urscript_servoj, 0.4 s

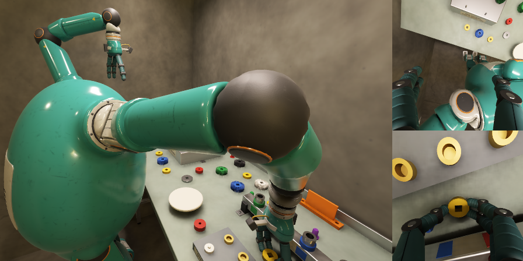R joints 67 113 -96 117 94 -49 -45, 267 -515 16, 1 0 -100, 49 87 0, 31, tips 0 -24 144, 12 25 145, -12 23 146. L joints 36 137 20 119 -25 102 -45, 189 266 427, 0 0 -100, 0 -100 0, 126, tips 0 75 145, 12 -74 147, -12 -74 147. Torso joints 480. Base. Camera -141 -648 489, 64 70 -33, 75 -66 3
servoj([1.1777, 1.9788, -1.6710, 2.0397, 1.6426, -0.8619, -0.7768]) # right
rq_move(193) # right
set_thumb([0.000, -0.024, 0.144]) # right
set_index([0.012, 0.025, 0.145]) # right
set_middle([-0.012, 0.023, 0.146]) # right
servoj([0.6292, 2.3834, 0.3540, 2.0781, -0.4339, 1.7798, -0.7794]) # left
rq_move(0) # left
set_thumb([0.000, 0.075, 0.145]) # left
set_index([0.012, -0.074, 0.147]) # left
set_middle([-0.012, -0.074, 0.147]) # left
set_torso([0.480])
set_base([0.000, 0.000, 0.0000])

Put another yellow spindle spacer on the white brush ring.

servoj([1.2036, 1.9646, -1.6260, 2.0989, 1.6129, -0.9205, -0.6976]) # right
rq_move(223) # right
set_thumb([0.000, -0.003, 0.136]) # right
set_index([0.012, 0.007, 0.141]) # right
set_middle([-0.012, 0.006, 0.140]) # right
servoj([0.6324, 2.3810, 0.3527, 2.0783, -0.4348, 1.7816, -0.7785]) # left
set_base([0.000, 0.000, -0.0002])
